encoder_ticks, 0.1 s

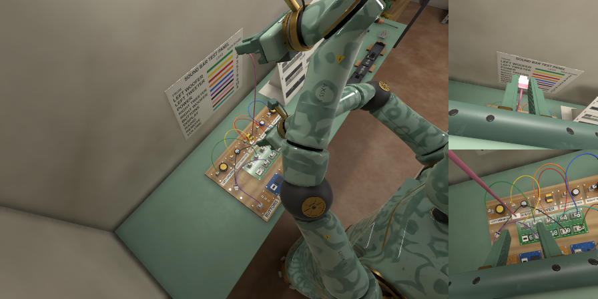R joints 119 3 -78 84 112 -115 108, 575 66 262, 49 9 -87, 17 -98 0, 44. L joints 142 1 -61 46 92 -123 -95, 657 93 582, 83 15 -53, 17 -99 0, 17. Torso joints 194. Base. Camera 357 392 869, 40 -28 -87, -66 -75 -6
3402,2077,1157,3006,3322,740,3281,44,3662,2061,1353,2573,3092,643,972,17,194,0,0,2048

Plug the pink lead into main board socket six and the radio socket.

3353,2054,1147,2977,3243,780,3245,44,3663,2061,1353,2572,3092,643,972,0,194,0,0,2048
